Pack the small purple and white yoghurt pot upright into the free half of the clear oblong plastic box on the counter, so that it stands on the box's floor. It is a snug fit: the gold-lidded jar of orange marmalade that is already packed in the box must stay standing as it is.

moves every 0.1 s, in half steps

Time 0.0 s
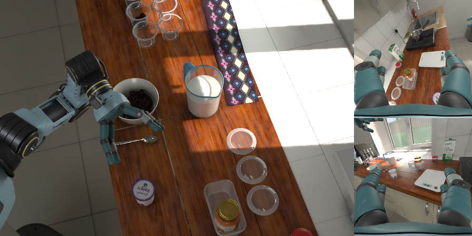C561 R436797287572507569568514428112t519434631i519566631m481566631r481434631e335833272 L471756383556530423420543458112t519566631i519434631m481434631r481566631e416809445

R498500500 L496498499t500499500i500501500m500501500r500499500
L495500503501500504500t500488500i500512500m500512500r500488500
L491500506506498513500
R496498499 L490526510510498524500t500489500i500511500m500511500r500489500
L488562512514498533500t500499500i500501500m500501500r500499500
L488598510515498539500t500489501i500517502m500517502r500483502
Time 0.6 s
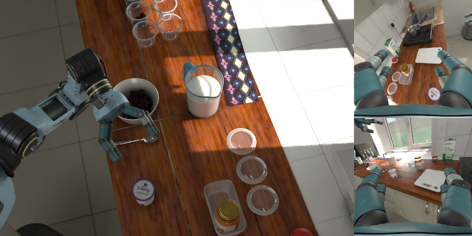C561 R436797287572507569568514428112t519434631i519566631m481566631r481434631e335833272 L470759385553538424416536459092t519554631i519446631m481446631r481554631e416808446

L490620508519496544500t500496500i500504500m500504500r500496500
L491630506519496544500t500488501i500518501m500518501r500482501
L493634505520496546500t500476498i500536494m500536494r500464494
L493636503520496546500t500503500i500496499m500496499r500504499
L496636501520496546500t500509499e455496512
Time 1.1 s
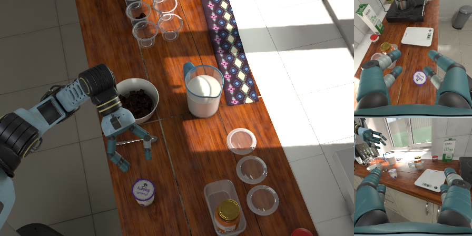C561 R436797287572507569568514428112t519434631i519566631m481566631r481434631e335833272 L469786386540561432409514460046t519534632i519472631m481472631r481527631e406812446

L496636497517496540500
L499636494513498527500
L500630490507498516500
L500620488
L500602488
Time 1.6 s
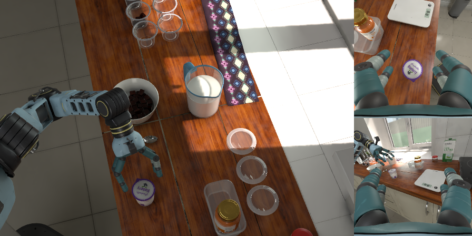C561 R436797287572507569568514428112t519434631i519566631m481566631r481434631e335833272 L470813385528573437409500459084t519550631i519450631m481450631r481550631e395814445

L500582488
L500556490
L499532494
hold
hold
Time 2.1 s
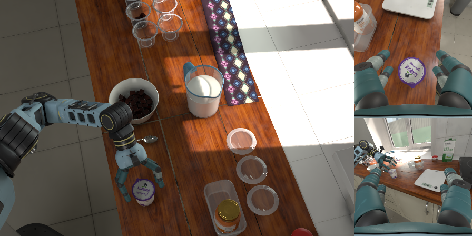C561 R436797287572507569568514428112t519434631i519566631m481566631r481434631e335833272 L470824383528573438409500459084t519550631i519450631m481450631r481550631e390816443

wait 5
L496496499
hold
hold
hold
L498500502
L500510502t500498500i500503500m500503500r500497500
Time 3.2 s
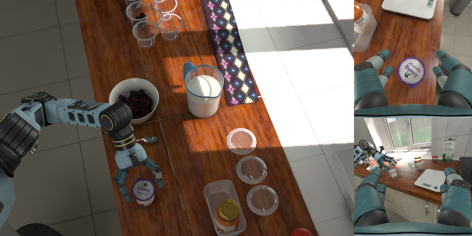C561 R436797287572507569568514428112t519434631i519566631m481566631r481434631e335833272 L470824383528573438409500459084t519550631i519450631m481450631r481550631e390816443

L502522502t500493500i500511500m500511500r500489500
L502530500t500499500i500502500m500502500r500498500
L500532500t500492500i500512500m500512500r500488500
Lt500501500i500498500m500498500r500502500
L498512500
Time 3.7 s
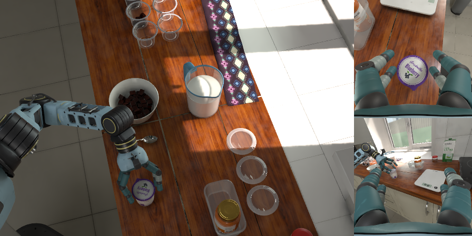C561 R436797287572507569568514428112t519434631i519566631m481566631r481434631e335833272 L471829383528573438409500459070t519544631i519458632m481458632r481542632e388817442

Lm500495499
Lt500494499i500503499m500503499r500497499
Lt500499500i500502500m500502500r500498500
Lt500493500i500511500m500512500r500489500
Lt500495500i500505500m500505500r500495500
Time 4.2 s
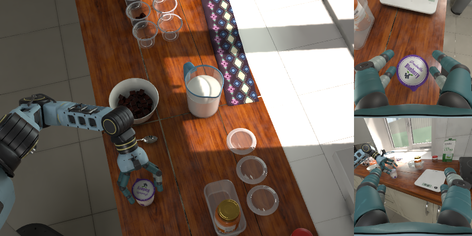C561 R436797287572507569568514428112t519434631i519566631m481566631r481434631e335833272 L471830383528573438409500459069t519543631i519458631m481457631r481542631e388817442

Lt500495500m500505500
Lt500495500i500503500m500499500r500501500
Lt500495500i500509499m500510499r500491499
Lt500489498i500520496m500521497r500480497
Lt500484497i500527493m500530494r500470494
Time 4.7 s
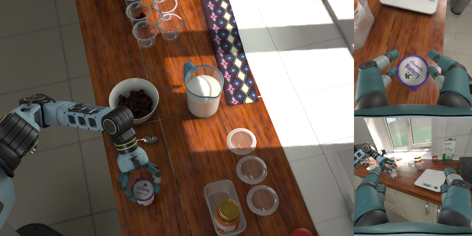C561 R436797287572507569568514428112t519434631i519566631m481566631r481434631e335833272 L471830383528573438409500459048t519533631i519470631m481461631r481539631e388817442

Lt500502500i500495500m500505500r500495500
Li500487502r500495500
Lm500506500r500494500
Lm500507500r500493500
Lm500508499r500492499
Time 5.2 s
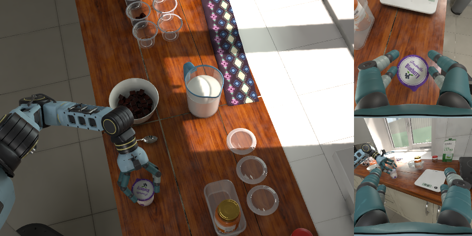C561 R436797287572507569568514428112t519434631i519566631m481566631r481434631e335833272 L471830383528573438409500459052t519535631i519467631m481460631r481540631e388817442

Lm500509499r500491499
Lm500510499r500490499
Lm500511499r500489499
L498496502m500512499
L498478502r500488499
L500456500m500513499r500487499
L506428499500502500500m500514499r500486499
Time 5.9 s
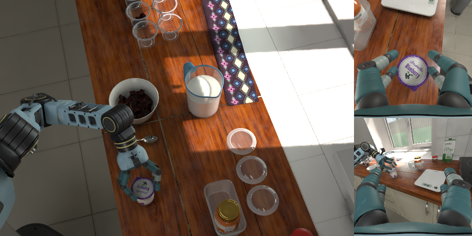C561 R436797287572507569568514428112t519434631i519566631m481566631r481434631e335833272 L471826383528573438409500459054t519535631i519465631m481461631r481539631e389817443

L518410499500504500500m500515499r500485499
L543406498500506500500
L570416496500506500500m500516498r500484498
L596440495500506500500m500517498r500483498e620444523
L613462494500506500500m500518498r500482498e613436518
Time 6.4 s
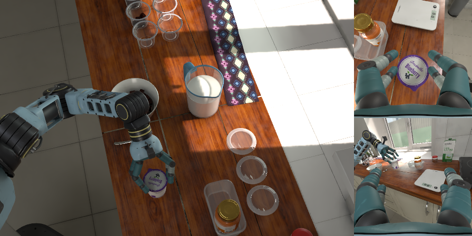C561 R436797287572507569568514428112t519434631i519566631m481566631r481434631e335833272 L483811383525574437407499463054t519535631i519465631m481461631r481539631e408811447

L621480493500506498500e606432511
L625490492500506498500m500519497r500481497e599428504
L625496492498506498500m500520497r500480497e596422497
L625498492498506498500
L623502494501504496500m500521497r500479497
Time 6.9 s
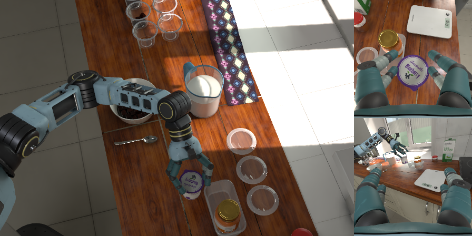C561 R436797287572507569568514428112t519434631i519566631m481566631r481434631e335833272 L508809380520573435405498469054t519535631i519465631m481461631r481539631e429795448

L616504496501502496500m500522497r500478496
L597510501
L575516501m500523496r500477496
L545514498501500496500m500524496r500476496
hold
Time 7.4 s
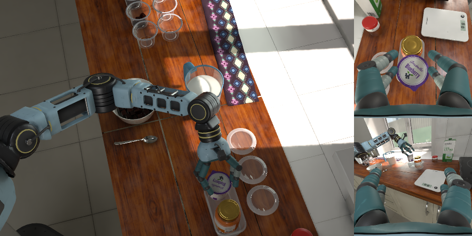C561 R436797287572507569568514428112t519434631i519566631m481566631r481434631e335833272 L525812381520573435405499469054t519535631i519465631m481461631r481539631e442789440

Lm500525495r500475495
Lm500526495r500474495
L498500498
Lm500527495r500473495
Lr500473494
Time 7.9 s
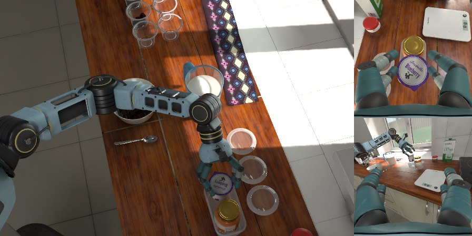C561 R436797287572507569568514428112t519434631i519566631m481566631r481434631e335833272 L525812381521573435405500469054t519535631i519465631m481461631r481539631e443789439

Lm500528494r500472494
Lm500529494r500471494
hold
L496498499m500530493r500470493
L498510502m500531493
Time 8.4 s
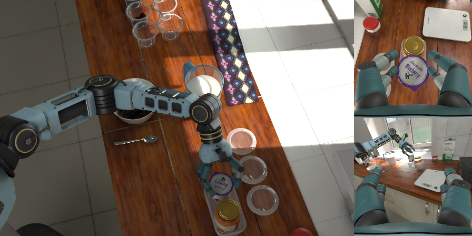C561 R436797287572507569568514428112t519434631i519566631m481566631r481434631e335833272 L525813380521573435405500469054t519535631i519465631m481461631r481538631e443789439

L499526504r500469493
L499540506m500532492
L497548504r500468492
L498550502m500533492r500467492
L496548501
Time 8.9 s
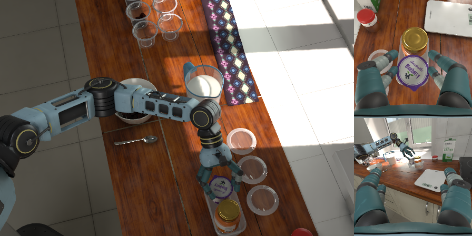C561 R436797287572507569568514428112t519434631i519566631m481566631r481434631e335833272 L526821381521573435405500469054t519535631i519465631m481462631r481538631e442792439

L496542499m500534491r500466491
L496536499m500535491
L498528500r500465491
L498522502
Lm500536490r500464490
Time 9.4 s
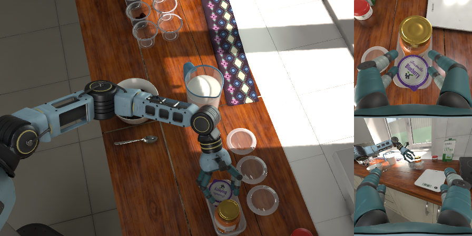C561 R436797287572507569568514428112t519434631i519566631m481566631r481434631e335833272 L526828381521573435405500469054t519535631i519465631m481462631r481538631e441795438

Lm500537490
L496500499r500463489
Lm500538489r500462489
hold
Lm500539488
Lt500507500i500493500m500533492r500467492
Lt500513500i500487500m500527495r500473495
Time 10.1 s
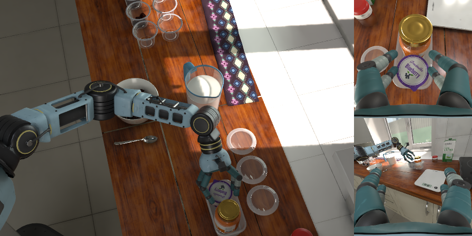C561 R436797287572507569568514428112t519434631i519566631m481566631r481434631e335833272 L526828381521573435405500469056t519536631i519465631m481462631r481538631e441795438

L496498499m500525496r500475496
Li500491500m500524497r500477497
Lm500522497r500478497
Lm500520498r500480498
Lm500519498r500482498
Lm500517499r500483499
Lm500515499r500485499
Lm500514499r500487499
L498498500m500512499r500488499
Lm500510499r500490499
Lm500508500r500492500
Lm500507500r500493500
Lm500505500r500495500
Lm500503500r500496500
Lm500501500r500498500
Lm500499500r500499500
Lm500498500r500500499
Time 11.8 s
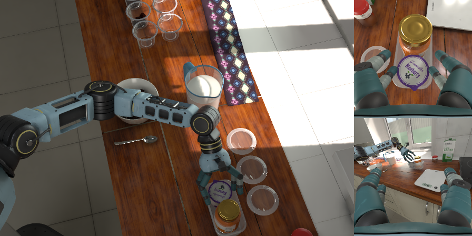C561 R436797287572507569568514428112t519434631i519566631m481566631r481434631e335833272 L526828381521573435405500469080t519548631i519452631m481459632r481541632e441795438

Lm500497500r500502500
Lm500496500r500503500
Lm500495500r500504500
Lm500495499r500505499
Lm500496499r500505499
Lm500497499
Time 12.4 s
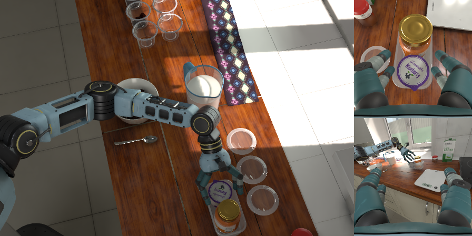C561 R436797287572507569568514428112t519434631i519566631m481566631r481434631e335833272 L526828381521573435405500469080t519548631i519452631m481453631r481547631e441795438

L496496499m500498500r500502500
L496494499
hold
hold
hold
L496476501
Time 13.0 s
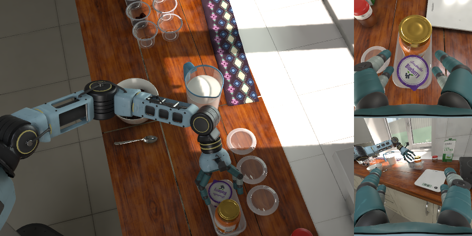C561 R436797287572507569568514428112t519434631i519566631m481566631r481434631e335833272 L526828381521573435405500469080t519548631i519452631m481452631r481548631e441795438

L495452503
L494424511
L493410519
L489400528
L485400536
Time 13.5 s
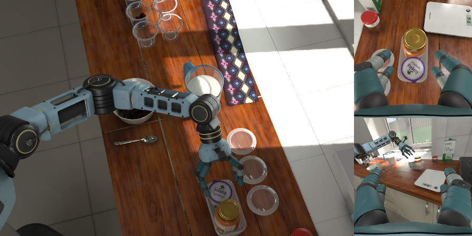C561 R436797287572507569568514428112t519434631i519566631m481566631r481434631e335833272 L525815384521573435405500469080t519548631i519452631m481452631r481548631e441790440

L482408542
L482422542
L486446530
hold
hold
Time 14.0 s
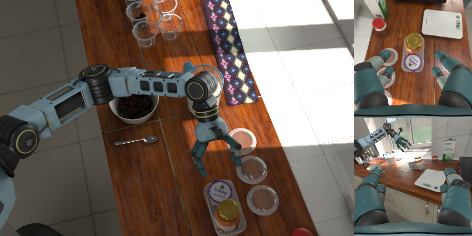C561 R436797287572507569568514428112t519434631i519566631m481566631r481434631e335833272 L523801390521573435405500469080t519548631i519452631m481452631r481548631e440784444

L496494501
hold
hold
hold
hold
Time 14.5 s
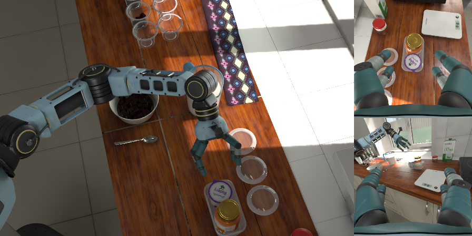C561 R436797287572507569568514428112t519434631i519566631m481566631r481434631e335833272 L523800391521573435405500469080t519548631i519452631m481452631r481548631e440783444

hold
hold
hold
hold
hold
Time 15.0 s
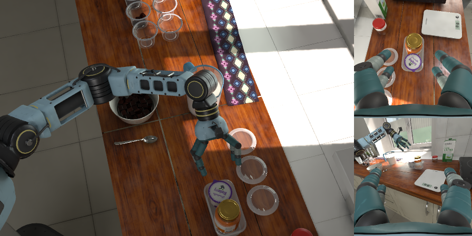C561 R436797287572507569568514428112t519434631i519566631m481566631r481434631e335833272 L523800391521573435405500469080t519548631i519452631m481452631r481548631e440783444

done
